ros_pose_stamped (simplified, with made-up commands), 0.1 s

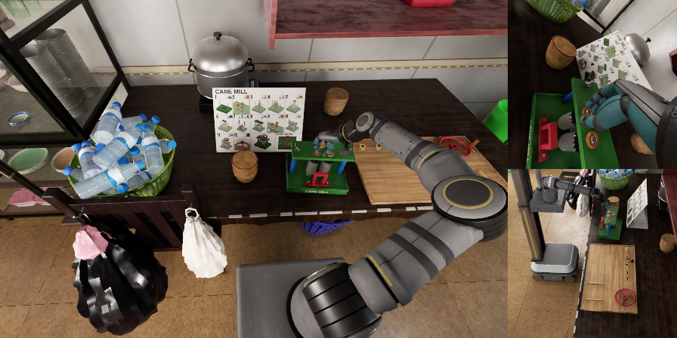R 541 -130 945, 0 0 -100, 78 63 0, 16, tips 13 25 105, 18 53 105, 3 54 105. Base. Camera 15 153 1543, 61 -4 -79, -7 -100 0
pose: {position: {x: 0.5406, y: -0.1296, z: 0.9454}, orientation: {x: 0.432, y: 0.902, z: 0.000, w: 0.002}}
gripper: {position: 0.0159}
thumb: {thumb_x: 0.0125, thumb_y: 0.0252, thumb_z: 0.1046}
index: {index_x: 0.0175, index_y: 0.0535, index_z: 0.1052}
middle: {middle_x: 0.0034, middle_y: 0.0539, middle_z: 0.1051}
base: {forward: 0.0000, left: 0.0000, turn_left: 0.000}

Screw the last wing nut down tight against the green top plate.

pose: {position: {x: 0.5532, y: -0.1933, z: 0.9437}, orientation: {x: 0.461, y: 0.888, z: 0.000, w: 0.002}}
gripper: {position: 0.0161}
thumb: {thumb_x: 0.0129, thumb_y: 0.0244, thumb_z: 0.1046}
index: {index_x: 0.0176, index_y: 0.0539, index_z: 0.1051}
middle: {middle_x: 0.0034, middle_y: 0.0540, middle_z: 0.1050}
